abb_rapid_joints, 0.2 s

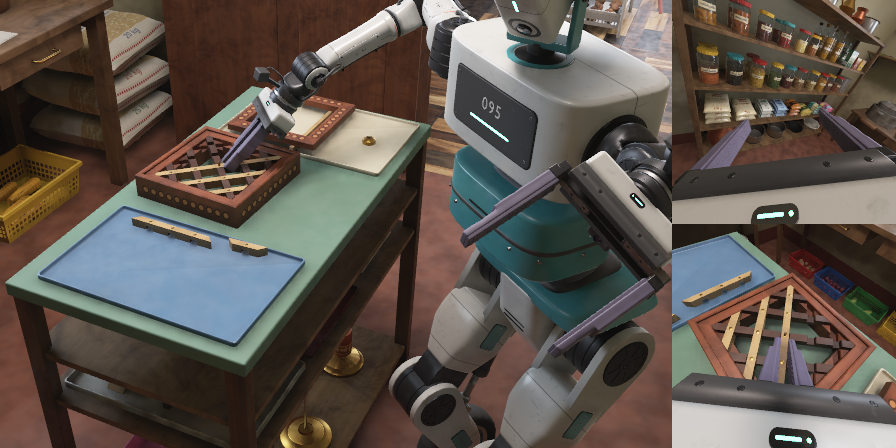R joints 97 118 -120 117 -121 29 24, 377 -561 50, 67 -12 -73, -17 -99 0, 13. L joints 15 64 46 138 66 -93 -124, 424 425 440, 95 8 -29, 20 -88 44, 128. Torso joints 307. Base. Camera 885 931 967, -38 -73 -57, -89 45 1
T_ROB_R: MoveAbsJ [97.5,118.0,-120.4,116.8,-121.2,29.4,23.8], vmax, fine, tool0;
T_ROB_R: g_MoveTo 13.1;
T_ROB_L: MoveAbsJ [15.0,63.5,46.2,138.4,66.3,-93.0,-124.4], vmax, fine, tool0;
T_ROB_L: g_MoveTo 128.0;
Set_torso [306.6];
Set_base [0.0,0.0,0.0];

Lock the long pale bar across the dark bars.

T_ROB_R: MoveAbsJ [97.4,118.0,-120.4,116.9,-121.2,29.4,23.8], vmax, fine, tool0;
T_ROB_R: g_MoveTo 0.0;
T_ROB_L: MoveAbsJ [15.0,63.6,46.1,138.4,66.3,-92.9,-124.4], vmax, fine, tool0;
Set_base [-0.3,0.0,0.0];
